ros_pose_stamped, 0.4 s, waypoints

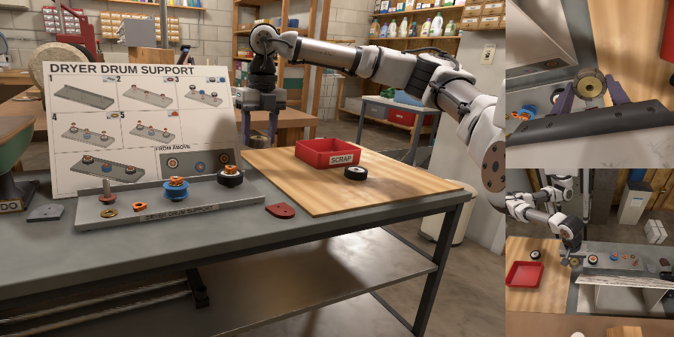R 748 112 906, 0 0 -100, -2 -100 0, 57. Base. Camera 82 455 1105, 84 -42 -35, -43 -90 4
pose: {position: {x: 0.7484, y: 0.1116, z: 0.9055}, orientation: {x: -1.000, y: 0.010, z: -0.001, w: 0.001}}
gripper: {position: 0.0568}
base: {forward: 0.0000, left: 0.0000, turn_left: 0.000}

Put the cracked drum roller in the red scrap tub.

pose: {position: {x: 0.7780, y: -0.0323, z: 0.9063}, orientation: {x: -1.000, y: 0.011, z: -0.001, w: 0.000}}
gripper: {position: 0.0468}
base: {forward: 0.0001, left: 0.0000, turn_left: 0.000}
